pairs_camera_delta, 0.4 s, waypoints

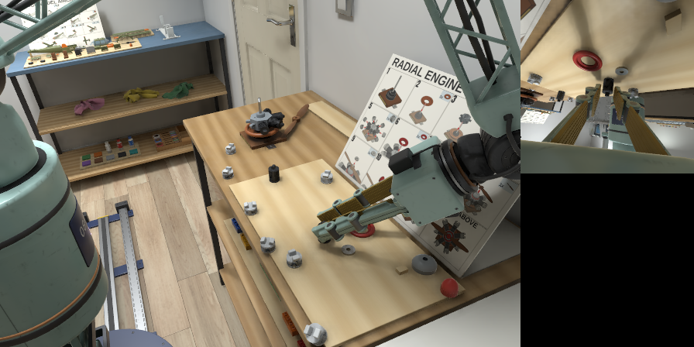R 133 96 770, -69 42 59, -34 53 -78, 33. Camera 1353, -9 -84 -53

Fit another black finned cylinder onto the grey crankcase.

position x=-2 y=+2 z=+2 rotation rx=-0.1 ry=-0.1 rz=-0.3
